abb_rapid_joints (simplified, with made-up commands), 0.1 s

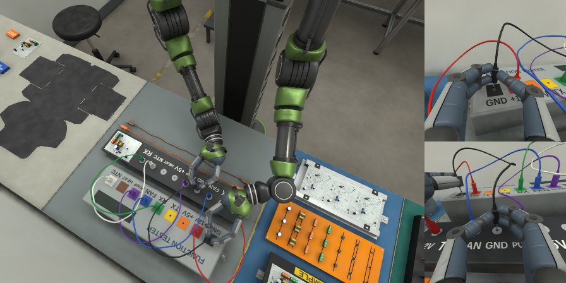R joints -54 -1 60 22 30 74, 480 107 76, 100 5 -8, 5 -100 0, 5, tips 0 -10 143, 12 12 146, -12 12 146. L joints 20 -2 72 91 -72 -18, 596 221 128, 97 -21 -9, -21 -98 -5, 5, tips 0 10 143, 12 -12 146, -12 -12 146. Torso joints 738. Base. Camera 612 238 796, -37 -21 -91, -47 88 -1
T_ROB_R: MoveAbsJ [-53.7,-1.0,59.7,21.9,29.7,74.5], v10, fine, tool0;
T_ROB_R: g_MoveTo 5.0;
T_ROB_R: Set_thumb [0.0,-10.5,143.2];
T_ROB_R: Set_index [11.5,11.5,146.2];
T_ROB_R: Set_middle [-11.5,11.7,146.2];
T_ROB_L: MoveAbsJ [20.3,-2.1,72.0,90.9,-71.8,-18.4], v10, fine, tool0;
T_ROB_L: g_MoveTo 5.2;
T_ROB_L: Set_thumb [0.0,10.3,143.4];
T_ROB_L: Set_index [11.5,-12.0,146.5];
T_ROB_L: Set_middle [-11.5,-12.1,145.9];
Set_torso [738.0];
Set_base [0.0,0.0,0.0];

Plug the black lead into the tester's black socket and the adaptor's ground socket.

T_ROB_R: MoveAbsJ [-53.7,0.2,56.4,20.5,31.7,76.1], v150, fine, tool0;
T_ROB_R: g_MoveTo 0.0;
T_ROB_R: Set_thumb [0.0,19.6,124.2];
T_ROB_R: Set_index [11.5,-15.9,131.7];
T_ROB_R: Set_middle [-11.5,-15.8,131.7];
T_ROB_L: MoveAbsJ [20.3,-1.3,69.3,91.5,-71.8,-20.2], v150, fine, tool0;
T_ROB_L: g_MoveTo 0.0;
T_ROB_L: Set_thumb [0.0,-11.2,132.0];
T_ROB_L: Set_index [11.5,8.0,136.5];
T_ROB_L: Set_middle [-11.5,6.9,136.9];
Set_base [0.0,-0.1,0.0];
